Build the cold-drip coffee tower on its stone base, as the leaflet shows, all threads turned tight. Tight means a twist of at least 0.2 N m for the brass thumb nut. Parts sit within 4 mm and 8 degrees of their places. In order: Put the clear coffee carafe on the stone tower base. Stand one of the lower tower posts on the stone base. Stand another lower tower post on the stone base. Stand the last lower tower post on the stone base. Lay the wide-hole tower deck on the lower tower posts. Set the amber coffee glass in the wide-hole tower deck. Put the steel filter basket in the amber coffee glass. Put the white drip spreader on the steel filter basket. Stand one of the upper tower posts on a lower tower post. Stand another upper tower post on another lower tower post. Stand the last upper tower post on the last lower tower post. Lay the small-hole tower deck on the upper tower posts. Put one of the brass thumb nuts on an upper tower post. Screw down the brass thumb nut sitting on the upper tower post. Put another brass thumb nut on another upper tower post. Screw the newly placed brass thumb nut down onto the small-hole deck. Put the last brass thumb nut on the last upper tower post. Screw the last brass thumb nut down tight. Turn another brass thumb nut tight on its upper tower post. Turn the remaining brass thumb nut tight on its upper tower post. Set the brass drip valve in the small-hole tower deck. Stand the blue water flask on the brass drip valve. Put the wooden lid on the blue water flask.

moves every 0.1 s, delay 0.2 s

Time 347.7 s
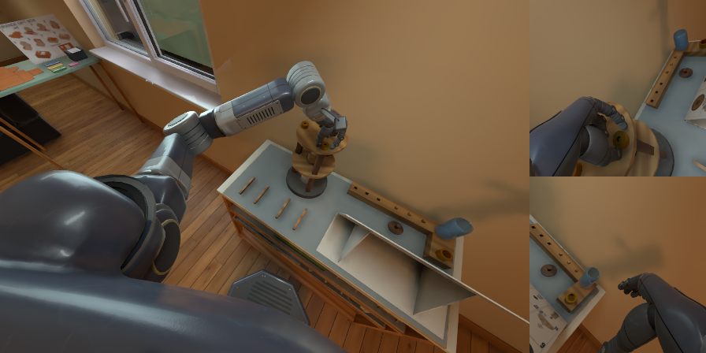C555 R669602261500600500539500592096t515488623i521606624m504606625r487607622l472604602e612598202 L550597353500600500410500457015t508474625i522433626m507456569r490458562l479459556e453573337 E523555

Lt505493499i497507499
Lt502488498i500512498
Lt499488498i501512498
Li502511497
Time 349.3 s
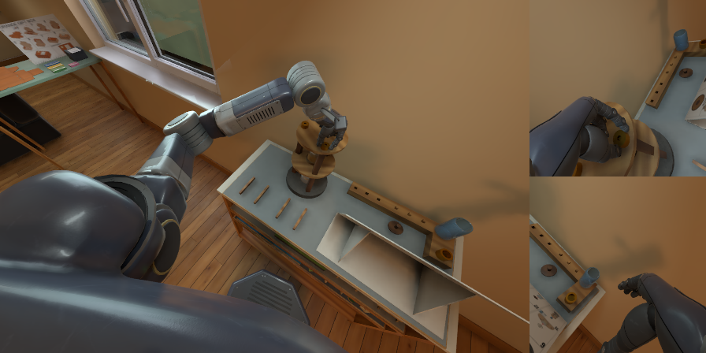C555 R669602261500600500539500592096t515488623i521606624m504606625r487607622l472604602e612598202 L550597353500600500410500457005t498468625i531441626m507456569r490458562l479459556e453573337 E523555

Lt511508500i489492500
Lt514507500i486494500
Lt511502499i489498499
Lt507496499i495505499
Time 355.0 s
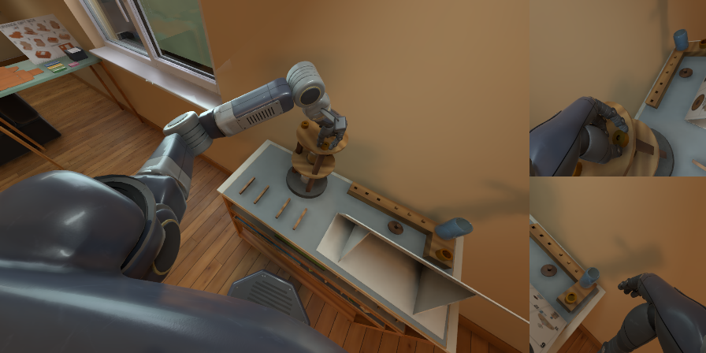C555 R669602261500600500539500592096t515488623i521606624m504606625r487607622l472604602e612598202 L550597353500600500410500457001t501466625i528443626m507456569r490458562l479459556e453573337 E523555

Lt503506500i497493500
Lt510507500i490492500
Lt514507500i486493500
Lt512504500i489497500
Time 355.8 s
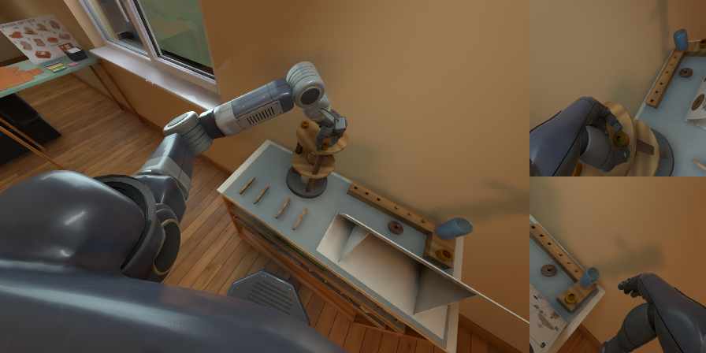C555 R669602261500600500539500592096t515488623i521606624m504606625r487607622l472604602e612598202 L550597353500600500410500457013t515473624i516435625m507456569r490458562l479459556e453573337 E523555

Lt498489498i502511498
Lt497489497i503511497
Lt497488497i504512496
Lt496487497i504512496
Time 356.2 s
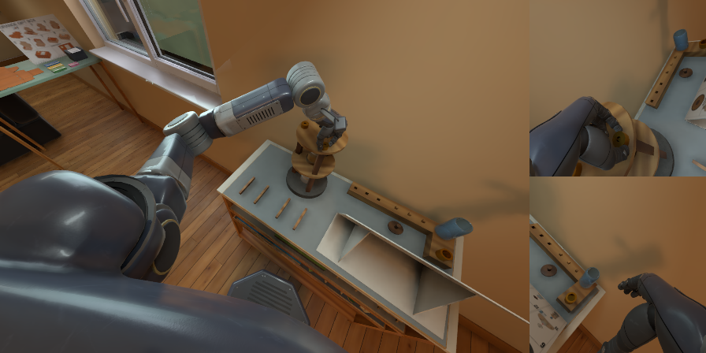C555 R669602261500600500539500592096t515488623i521606624m504606625r487607622l472604602e612598202 L550597353500600500410500457011t513472625i516437626m507456569r490458562l479459556e453573337 E523555

Lt497486498i504512497
Lt497485498i503512497
Lt499486498i502512497
Lt500486498i500512497
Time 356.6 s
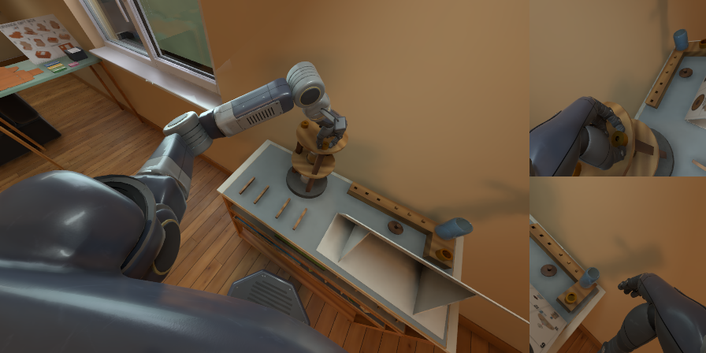C555 R669602261500600500539500592096t515488623i521606624m504606625r487607622l472604602e612598202 L550597353500600500410500457007t507469625i523440625m507456569r490458562l479459556e453573337 E523555

Lt496498500i503501500
Lt495501500i505497500
Lt495503500i504496500
Lt500505499i501494500
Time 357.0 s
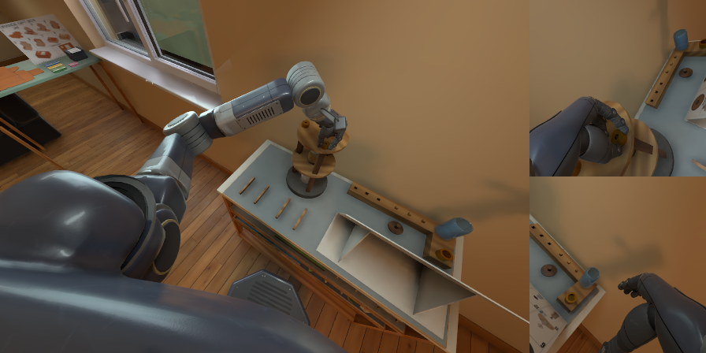C555 R669602261500600500539500592096t515488623i521606624m504606625r487607622l472604602e612598202 L550597353500600500410500457002t502466625i528444625m507456569r490458562l479459556e453573337 E523555

Lt507507500i493492501
Lt513508500i487492500
Lt514506500i487495500
Lt509500499i491501499
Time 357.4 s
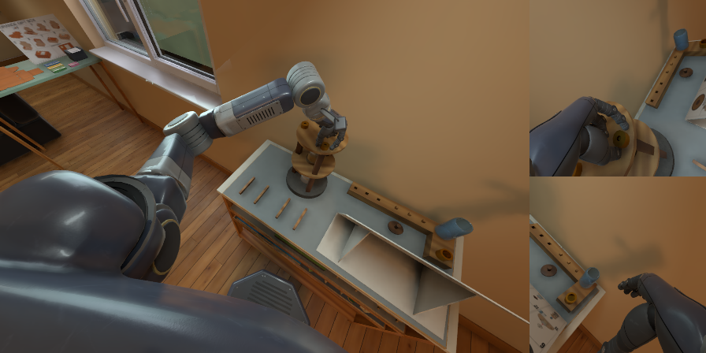C555 R669602261500600500539500592096t515488623i521606624m504606625r487607622l472604602e612598202 L550597353500600500410500457012t503472624i527436626m507456569r490458562l479459556e453573337 E523555

Lt505493499i497508499
Lt502487498i500512498
Lt499488498i502512498
hold
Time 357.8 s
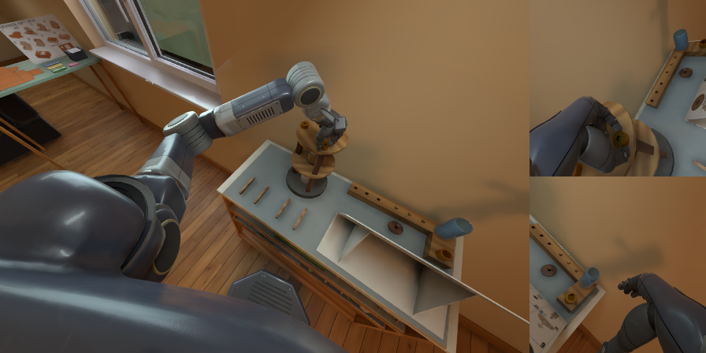C555 R669602261500600500539500592096t515488623i521606624m504606625r487607622l472604602e612598202 L550597353500600500410500457013t514473624i516435625m507456569r490458562l479459556e453573337 E523555

Li502511497
Lt499489498
Lt499489498i502511497
Lt498489498
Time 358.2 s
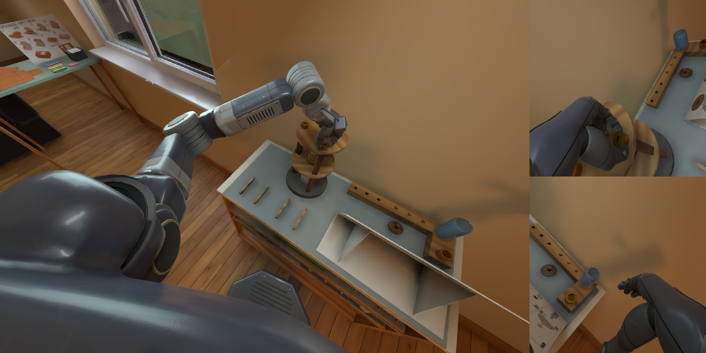C555 R669602261500600500539500592096t515488623i521606624m504606625r487607622l472604602e612598202 L550597353500600500410500457011t513472624i516436626m507456569r490458562l479459556e453573337 E523555

Lt498488497i502511497
Li502511497
hold
Lt499499500i501501500
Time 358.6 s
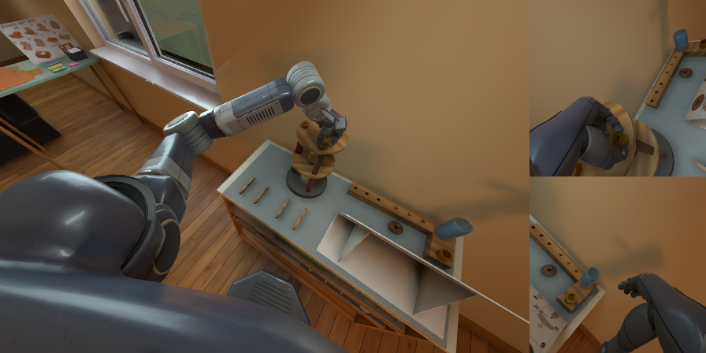C555 R669602261500600500539500592096t515488623i521606624m504606625r487607622l472604602e612598202 L550597353500600500410500457011t511472625i518437626m507456569r490458562l479459556e453573337 E523555

Lt499502500i501498500
Lt499504500i502496500
Li501497500
Lt502503500i499497500
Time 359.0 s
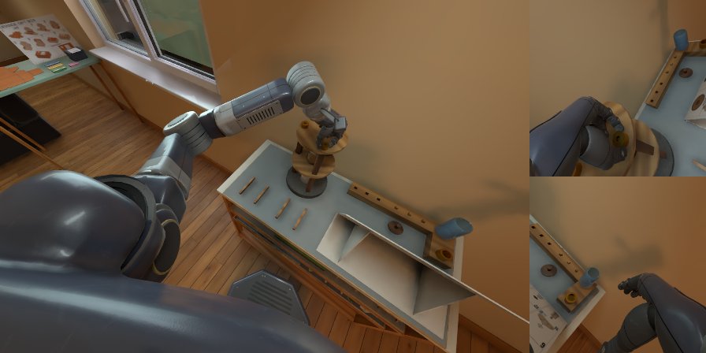C555 R669602261500600500539500592096t515488623i521606624m504606625r487607622l472604602e612598202 L550597353500600500410500457013t509473625i520435626m507456569r490458562l479459556e453573337 E523555

Lt504502500i496498500
Lt505501500i495499500
Lt504499499i496501499
Lt502494499i498506499
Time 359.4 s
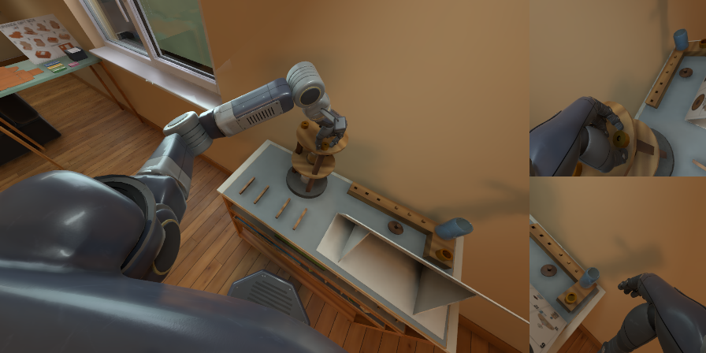C555 R669602261500600500539500592096t515488623i521606624m504606625r487607622l472604602e612598202 L550597353500600500410500457018t512476625i518432626m507456569r490458562l479459556e453573337 E523555

Lt502489498i500511498
Lt501487498i501513498
Lt499489498
Li502511497
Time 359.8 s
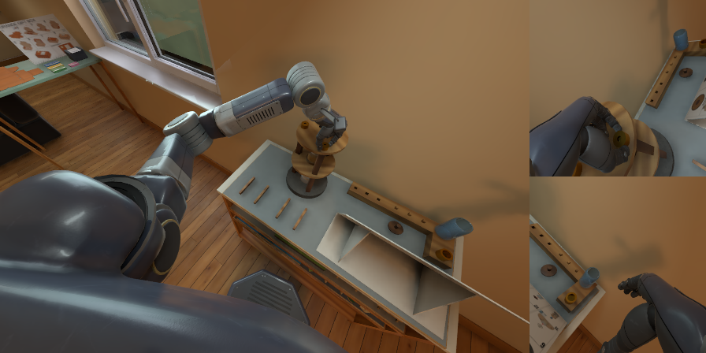C555 R669602261500600500539500592096t515488623i521606624m504606625r487607622l472604602e612598202 L550597353500600500410500457011t515472624i515436626m507456569r490458562l479459556e453573337 E523555

hold
Lt499490498
hold
Lt499489498
